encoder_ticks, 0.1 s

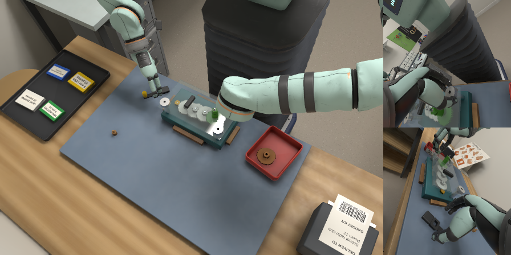R joints 62 69 -91 123 47 -35 49, 377 -161 879, 0 0 -100, 62 79 0, 55, tips 12 6 105, 18 73 106, 3 73 105. L joints 73 48 -85 100 139 -76 -66, 355 90 918, 0 0 -100, 77 64 0, 20, tips 12 -23 104, 18 -57 105, 3 -55 106. Torso joints 312. Base. Camera 734 285 1558, -37 -34 -86, -55 83 -10
2751,2833,1012,3443,2588,1650,2605,55,12,6,105,18,73,106,3,73,105,2883,2594,1077,3181,3631,1187,1295,20,12,-23,104,18,-57,105,3,-55,106,312,0,0,2048

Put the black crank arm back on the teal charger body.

2749,2835,1013,3445,2586,1649,2606,55,13,6,105,18,74,105,3,73,105,2927,2504,1053,3102,3720,970,1148,5,14,-39,99,18,-45,102,3,-49,104,313,0,0,2048
